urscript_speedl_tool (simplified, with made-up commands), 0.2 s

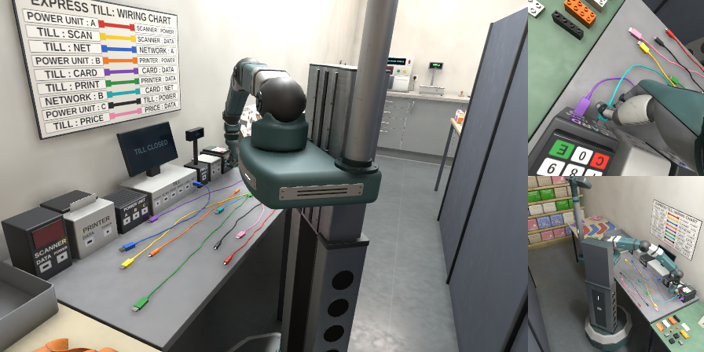R -140 499 1407, -47 83 29, 66 55 -51, 0, tips 49 48 117, 21 46 119, 5 37 70. Base. Camera 1343, 2 36 93, 100 -5 0

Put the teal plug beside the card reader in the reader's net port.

speedl(in_tool([-0.001, -0.001, 0.005, 0.16, 0.11, -0.06]), a=5)
rq_move(255)
set_thumb([0.000, 0.000, 0.000])
set_index([0.000, 0.000, 0.000])
set_middle([0.000, 0.000, 0.000])
set_base([0.000, 0.000, 0.00])
